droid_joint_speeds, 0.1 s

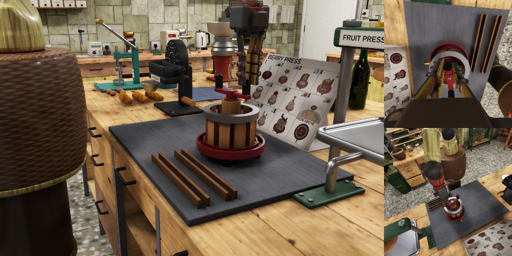R joints 37 26 29 82 0 43 54, 529 -374 1078, 0 0 -100, -100 2 0, 20. Torso joints 404. Base. Camera -98 -1048 1234, 53 79 -31, 83 -56 0

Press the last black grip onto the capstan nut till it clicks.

[0.00, -0.03, 0.01, 0.03, 0.00, -0.02, 0.00, 1.00, 0.001, 0.000, 0.000, 0.00]
